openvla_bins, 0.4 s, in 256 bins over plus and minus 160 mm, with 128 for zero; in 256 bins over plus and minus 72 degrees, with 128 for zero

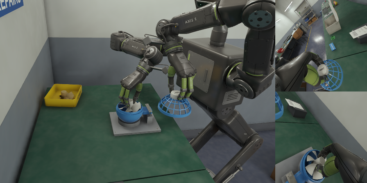R -32 46 944, -14 89 43, -77 18 -61, 19, tips 15 30 124, 24 63 125, 6 65 125, -10 43 56, -22 42 51. L 136 5 761, -6 89 46, -54 -41 73, 33, tips 16 -23 125, 24 -71 126, 6 -71 125, -10 -43 56, -22 -42 51. Camera 1381, 6 -89 -45

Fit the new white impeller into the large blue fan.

127 139 134 128 128 128 12 128 133 125 127 125 127 128 125 126 128 128 128 128 128 128 128 128 128 128 128 128 50 127 132 129 128 127 128 128 127 128 128 128 128 128 128 128
